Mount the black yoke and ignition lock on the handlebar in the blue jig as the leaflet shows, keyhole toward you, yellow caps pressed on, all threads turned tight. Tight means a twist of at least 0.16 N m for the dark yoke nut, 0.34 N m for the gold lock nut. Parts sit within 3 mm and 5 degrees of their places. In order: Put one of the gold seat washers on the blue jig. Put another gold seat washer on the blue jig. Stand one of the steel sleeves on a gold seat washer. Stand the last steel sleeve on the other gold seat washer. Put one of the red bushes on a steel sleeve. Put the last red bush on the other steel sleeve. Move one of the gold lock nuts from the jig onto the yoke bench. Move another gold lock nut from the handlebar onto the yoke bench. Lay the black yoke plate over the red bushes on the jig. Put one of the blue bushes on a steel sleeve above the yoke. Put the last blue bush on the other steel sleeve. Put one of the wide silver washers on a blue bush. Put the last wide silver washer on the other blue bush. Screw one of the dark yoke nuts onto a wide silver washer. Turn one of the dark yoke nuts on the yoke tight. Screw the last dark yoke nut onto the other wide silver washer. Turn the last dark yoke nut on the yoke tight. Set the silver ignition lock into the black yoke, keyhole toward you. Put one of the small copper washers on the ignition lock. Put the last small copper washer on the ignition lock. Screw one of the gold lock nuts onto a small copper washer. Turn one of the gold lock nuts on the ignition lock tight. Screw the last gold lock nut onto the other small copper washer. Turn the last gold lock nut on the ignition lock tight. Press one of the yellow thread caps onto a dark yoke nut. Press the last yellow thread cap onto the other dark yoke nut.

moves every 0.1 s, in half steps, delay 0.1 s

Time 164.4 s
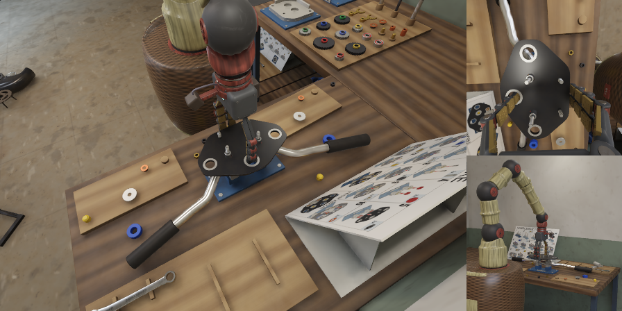C554 R497617344500600500453500588108e473473414

hold
R500492500500500500500
hold
hold
R498492501
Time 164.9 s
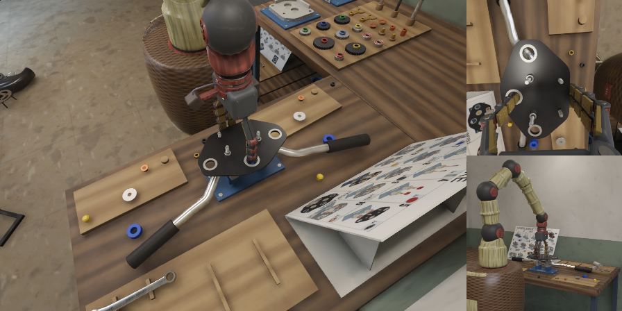C554 R498617344500600500453500588108e474473413

hold
hold
R497498503500500500510
R497498503500500500508
hold
hold
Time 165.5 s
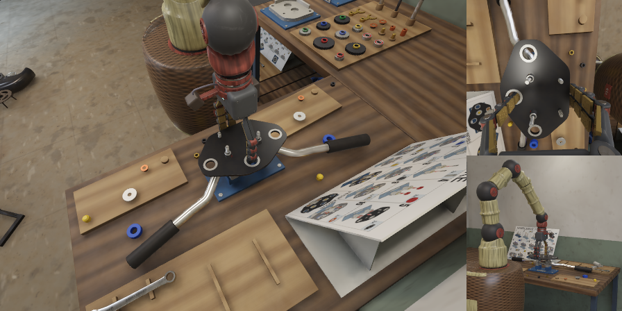C554 R498617344500600500453500588108e473473413

hold
hold
R498486501
R498462501
R498448500
